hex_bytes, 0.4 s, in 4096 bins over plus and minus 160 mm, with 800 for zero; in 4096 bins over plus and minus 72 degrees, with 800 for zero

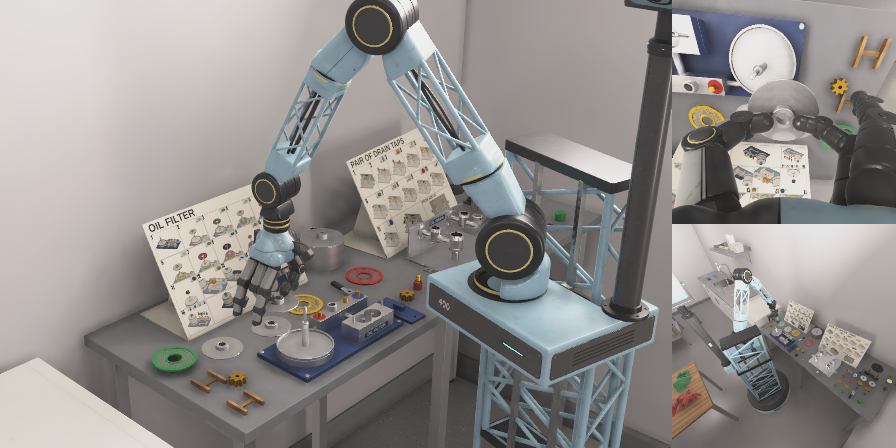R -127 1049 1910, -1 100 1, -65 0 -76, 23, tips 0 -25 158, 30 95 176, 0 21 160, -30 95 175. Base. Camera 1209, 0 41 91, 100 -1 0

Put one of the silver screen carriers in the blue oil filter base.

9FF62D7C380480C829F2A800800800800800800800800800800800800800800800
